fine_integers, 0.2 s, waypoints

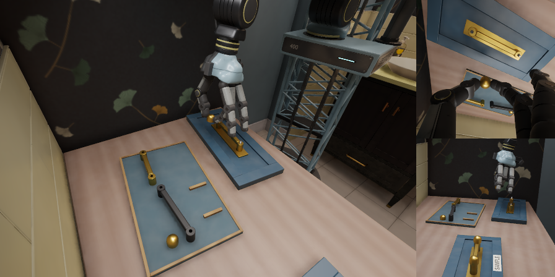R 670 -18 137, 19 0 -98, -9 100 -2, 20, tips 0 -24 176, 30 100 174, 0 19 178, -30 98 176. Base. Camera 1058 355 461, -56 -55 -61, -73 68 5
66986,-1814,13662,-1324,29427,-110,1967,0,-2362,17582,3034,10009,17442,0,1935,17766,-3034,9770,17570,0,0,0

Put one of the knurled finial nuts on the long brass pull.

62211,-4166,12834,-2981,30357,-144,483,0,-1613,17360,3034,9809,17442,0,875,17407,-3034,9769,17471,17,0,1
